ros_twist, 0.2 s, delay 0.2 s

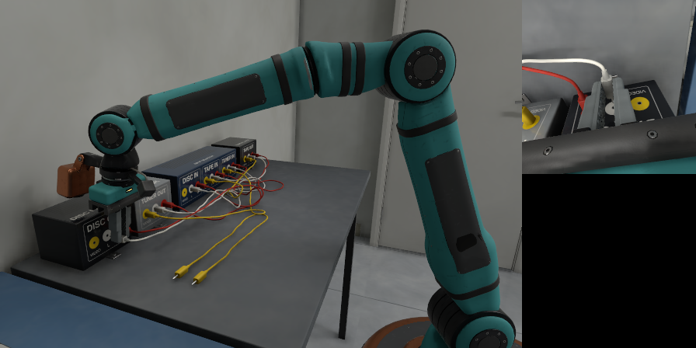R 810 197 860, 13 -2 -99, 13 99 -1, 12. Camera 361 769 1198, 24 -93 -29, -97 -25 1

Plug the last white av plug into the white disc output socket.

twist: {linear: {x: 0.024, y: -0.008, z: -0.002}, angular: {x: 0.00, y: -0.04, z: 0.00}}
gripper: {position: 0.000}
